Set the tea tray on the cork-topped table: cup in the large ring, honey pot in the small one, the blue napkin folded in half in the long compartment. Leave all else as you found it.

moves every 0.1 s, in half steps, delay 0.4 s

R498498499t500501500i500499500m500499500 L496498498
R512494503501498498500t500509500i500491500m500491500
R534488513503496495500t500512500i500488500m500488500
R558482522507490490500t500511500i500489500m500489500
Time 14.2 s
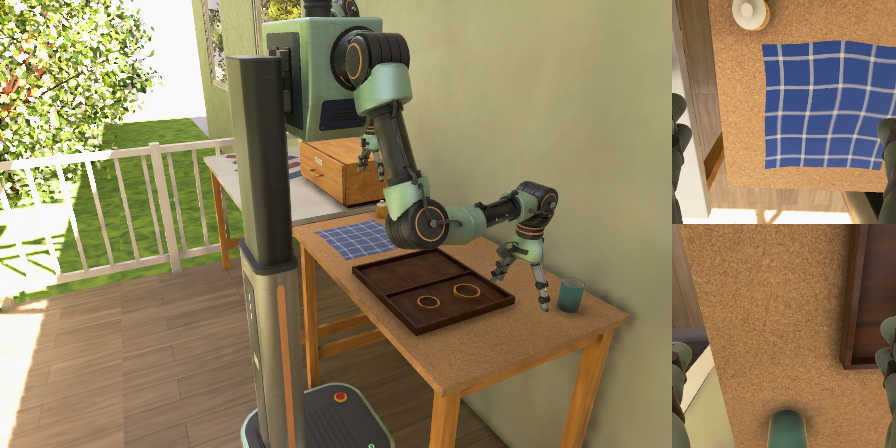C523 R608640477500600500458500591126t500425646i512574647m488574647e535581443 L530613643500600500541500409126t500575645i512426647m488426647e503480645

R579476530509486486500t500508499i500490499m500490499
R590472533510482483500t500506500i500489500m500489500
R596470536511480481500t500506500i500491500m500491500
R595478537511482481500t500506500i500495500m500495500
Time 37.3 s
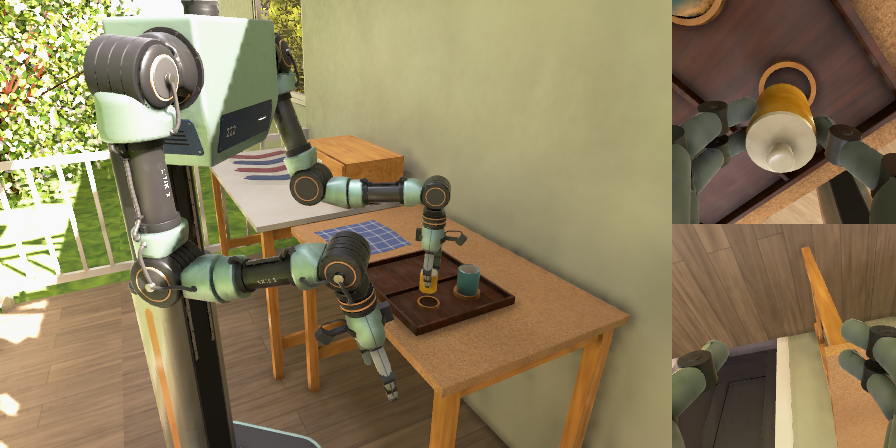C523 R515630397527596507476500597078t500452646i512547647m488547647e424588414 L557643500500600500465500406036t500527645i512474646m488473646e481584521

L502526492
L501528494
L500522496
L498512499
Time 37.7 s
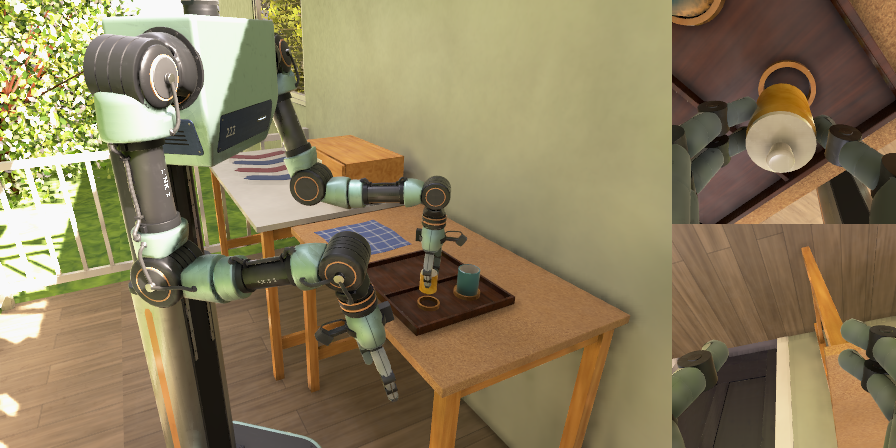C523 R516630397526596507476500597078t500452646i512547647m488547647e424588414 L558644499500600500465500406036t500527645i512474646m488473646e481584521

hold
hold
hold
L500498500
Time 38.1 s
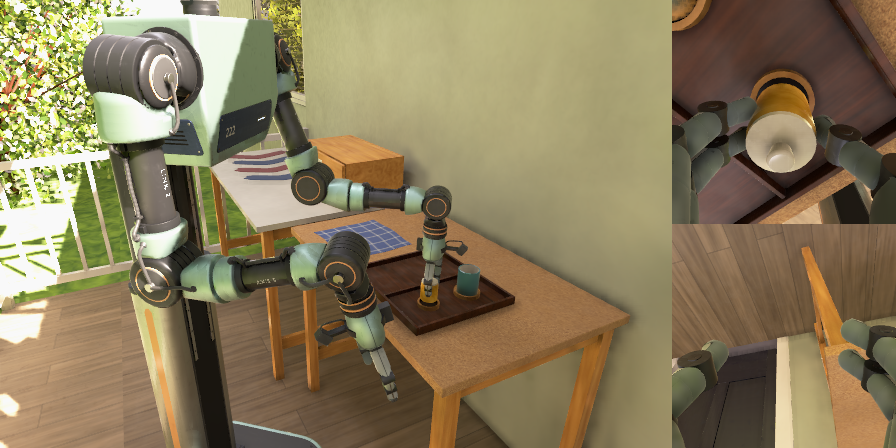C523 R516630397527596507476500597078t500452646i512547647m488547647e424588414 L558649498499600500465500406036t500527645i512474646m488473646e482583520

L500502500
L498504499
L497508501
L497508501
L497508501
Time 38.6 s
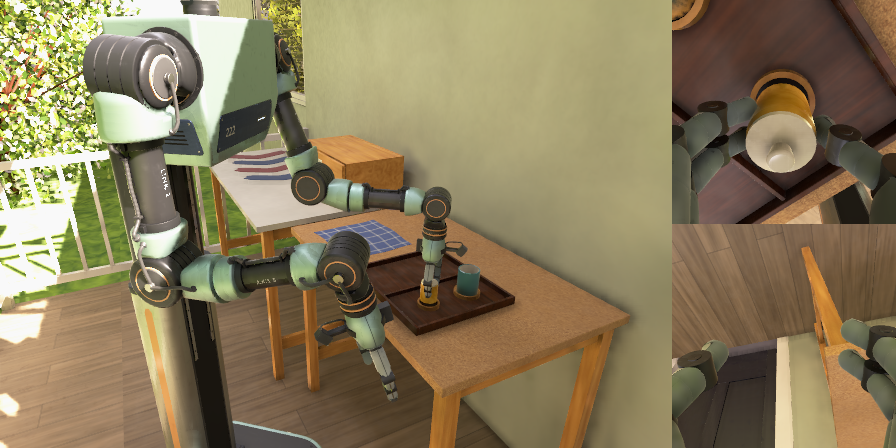C523 R516630397527596507476500597078t500452646i512547647m488547647e424588414 L558650498500600500465500406036t500527645i512474646m488473646e482583520

L497508501
L497510501
L498510499
L498506499
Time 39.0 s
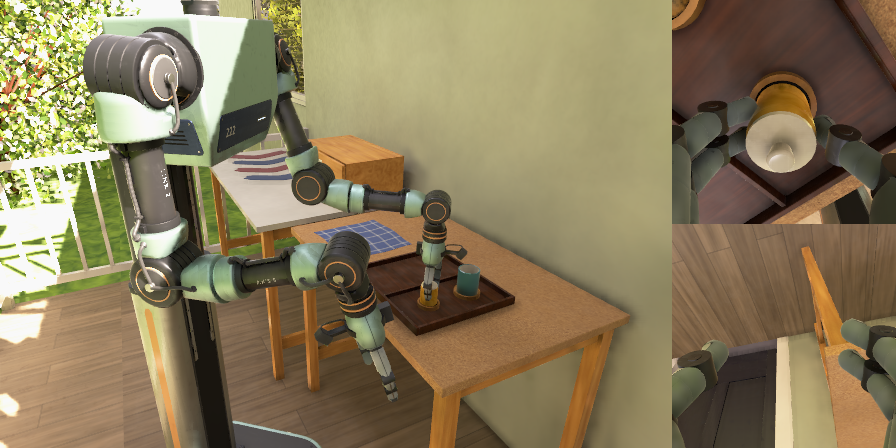C523 R516630397527596507476500597078t500452646i512547647m488547647e424588414 L558652498500600500465500406036t500527645i512474646m488473646e482583520

L497496501
hold
hold
hold
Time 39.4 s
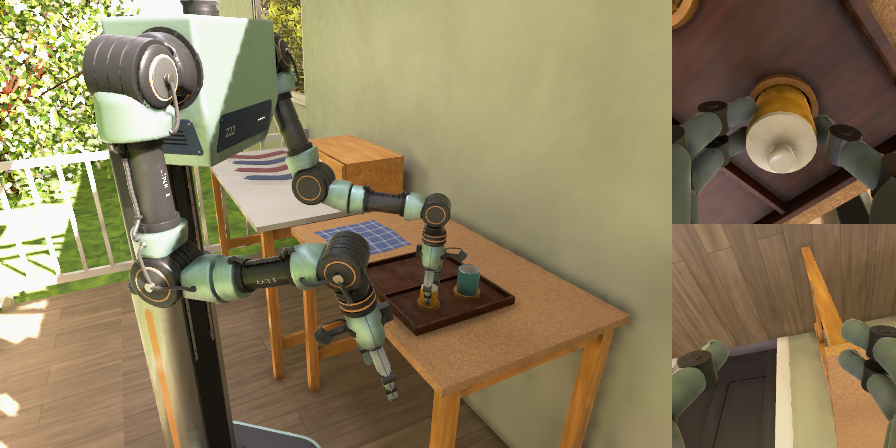C523 R516630397527596507476500597078t500452646i512547647m488547647e424588414 L558654498500600500465500406036t500527645i512474646m488473646e482583520

L497498501
hold
R503498497500506500500t500507500i500494500m500494500 Lt500492498i500505499m500507498
R517500488503518503500t500513500i500488500m500488500 Lt500499500i500501500m500501500
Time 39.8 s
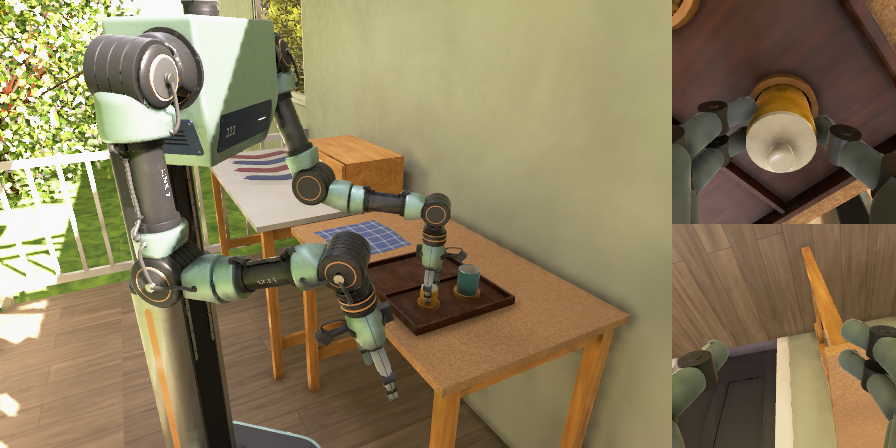C523 R516630397526596507476500597078t500452646i512547647m488547647e424588414 L558653498500600500465500406036t500527645i512474646m488473646e482583520

R528500482506530507500 Lt500501500i500499500m500499500
R532500479506536507500t500502500i500498500m500498500 L500498500t500502500i500497500m500498500
R529500480506536507500t500501500i500498500m500498500 L500490500t500503500i500496500m500496500
R527500484506536507500t500503500i500497500m500497500 L497472501t500506500i500494500m500494500
R526498486505536504500t500509499i500493499m500493499 L497454501500504500500t500511500i500490500m500490500
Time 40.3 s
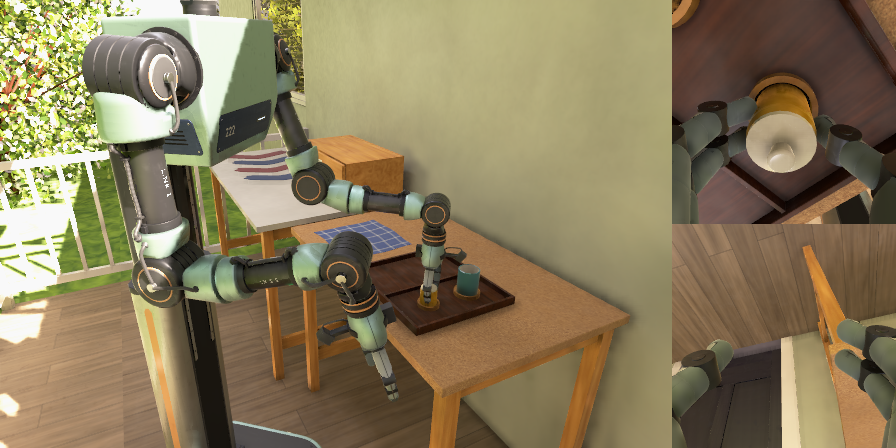C523 R518630395525597506485498599062t500460646i512539647m488539647e429588412 L558653498500600500465500406038t500528645i512473646m488472647e482583520

R527498488505538504500t500501500i500499500m500499500 L497444501498516499500i500491500m500492500
R528500491506536507500t500499500i500499500m500499500 L497440501496526498500
R529500494506536507500t500498500 L497444501496532500500
R528500496506536507500 L500450500496536500500
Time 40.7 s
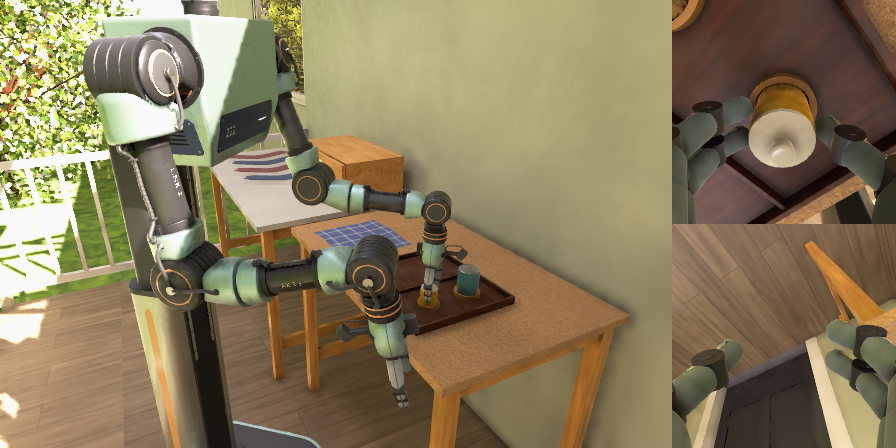C523 R524631391522598504509494599056t500463646i512536647m488536647e435587410 L558651498500600500465500406045t500531645i512470646m488468647e482583520

R529500500506536507500 L502454496496538498500
R527500504506536505500 L503464488496538498500
R525500507506536505500 L507474475496538500500
R524500509504536506500 L509486467496536500500
